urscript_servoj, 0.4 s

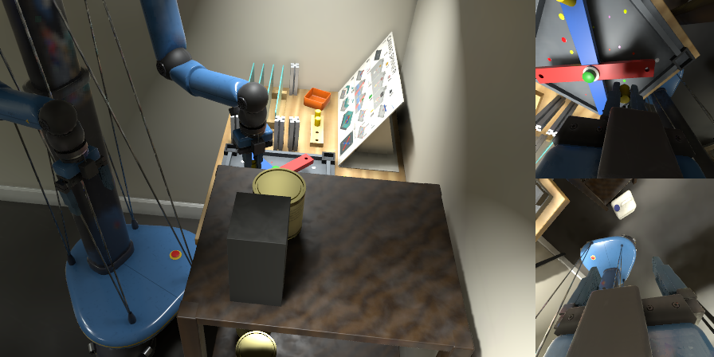R joints 0 -39 142 0 -95 0, 233 -215 190, 14 0 -99, 0 -100 0, 94. L joints -12 5 99 0 -104 -21, 457 141 142, -1 1 -100, -54 -84 0, 18. Torso joints 818. Base. Camera 1025 -688 1043, -39 62 -69, 84 55 2
servoj([-0.0047, -0.6737, 2.4698, -0.0020, -1.6519, 0.0013]) # right
rq_move(0) # right
servoj([-0.2008, 0.0876, 1.7273, -0.0069, -1.8228, -0.3727]) # left
rq_move(205) # left
set_torso([0.818])
set_base([0.000, 0.000, 0.0000])

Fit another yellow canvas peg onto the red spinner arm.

servoj([-0.0079, -0.6742, 2.4703, -0.0023, -1.6515, 0.0043]) # right
servoj([-0.3197, 0.1146, 1.6154, 0.0009, -1.7343, -0.2520]) # left
rq_move(229) # left
set_base([0.000, 0.000, -0.0001])
